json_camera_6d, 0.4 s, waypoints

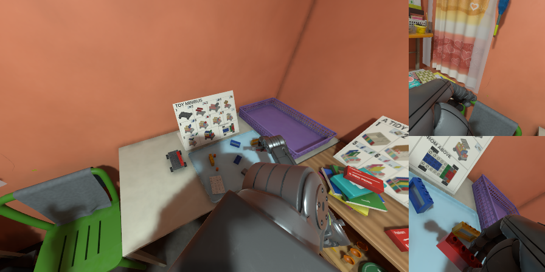R 321 68 773, 15 62 77, 11 -79 61, 11, tips 13 26 104, 19 50 105, 5 50 105, -8 34 48, -18 34 43. L -509 236 83, 20 -11 97, 97 18 -18, 81, tips 13 10 103, 18 -89 104, 3 -89 105, -11 -90 102, -24 -88 86. Base. Head -50 44. Camera 1427, 0 -72 -69
{"right": {"position": [0.321, 0.068, 0.773], "rotation": [-0.982, 0.012, 0.187, 0.107, -0.785, 0.610], "gripper": 0.011, "thumb": [0.013, 0.026, 0.104], "index": [0.019, 0.050, 0.105], "middle": [0.005, 0.050, 0.105], "ring": [-0.008, 0.034, 0.048], "little": [-0.018, 0.034, 0.043]}, "left": {"position": [-0.509, 0.236, 0.083], "rotation": [0.159, -0.978, -0.138, 0.967, 0.182, -0.176], "gripper": 0.081, "thumb": [0.013, 0.010, 0.103], "index": [0.018, -0.089, 0.104], "middle": [0.003, -0.089, 0.105], "ring": [-0.011, -0.090, 0.102], "little": [-0.024, -0.088, 0.086]}, "base": [0.000, 0.000, 0.000], "head": [-0.868, 0.761]}

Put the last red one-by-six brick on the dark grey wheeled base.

{"right": {"position": [0.209, 0.063, 0.750], "rotation": [-0.925, 0.367, -0.102, -0.370, -0.803, 0.467], "gripper": 0.000, "thumb": [0.013, 0.037, 0.101], "index": [0.019, 0.043, 0.103], "middle": [0.004, 0.045, 0.103], "ring": [-0.008, 0.034, 0.048], "little": [-0.017, 0.033, 0.044]}, "left": {"position": [-0.509, 0.236, 0.083], "rotation": [0.159, -0.978, -0.137, 0.967, 0.182, -0.176], "gripper": 0.081, "thumb": [0.013, 0.010, 0.103], "index": [0.018, -0.089, 0.104], "middle": [0.003, -0.089, 0.105], "ring": [-0.011, -0.090, 0.102], "little": [-0.024, -0.088, 0.086]}, "base": [0.000, 0.000, 0.000], "head": [-0.867, 0.761]}
